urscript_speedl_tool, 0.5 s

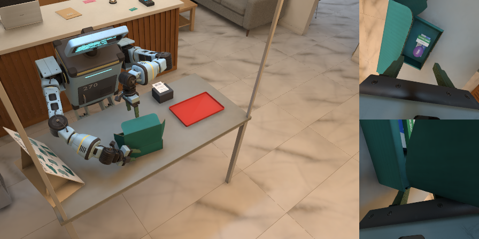R -201 1307 1040, 62 59 52, 47 -81 35, 50. L -218 1091 1177, 8 99 -11, -62 14 78, 76. Base. Camera 2178, 3 70 72, 100 -4 0

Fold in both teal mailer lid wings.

speedl(in_tool([-0.001, 0.017, -0.210, 0.37, -0.42, 0.16]), a=5) # right
rq_move(165) # right
speedl(in_tool([-0.138, 0.028, -0.031, 0.11, 0.31, -0.29]), a=5) # left
rq_move(93) # left
set_base([0.000, 0.000, 0.000])
